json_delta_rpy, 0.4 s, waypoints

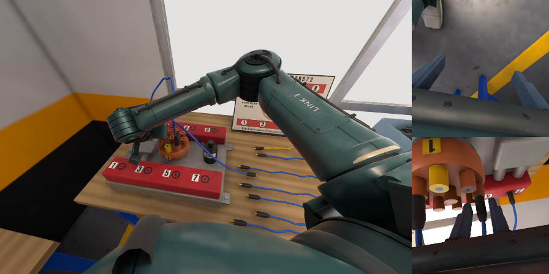R 527 4 982, 66 -23 -71, 34 94 1, 27. L 54 376 425, -1 -2 -100, 1 100 -2, 110. Base. Head -20 43. Camera 107 -28 1319, 69 -25 -68, -34 -94 0

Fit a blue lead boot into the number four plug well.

{"right": {"position": {"x": -68.7, "y": -0.1, "z": 38.9}, "rotation": {"roll": -1.5, "pitch": 8.7, "yaw": 7.5}}, "left": {"position": {"x": -0.1, "y": -0.1, "z": -0.1}}, "base": {"forward": -0.2, "left": 0.0, "turn_left": 0.0}}
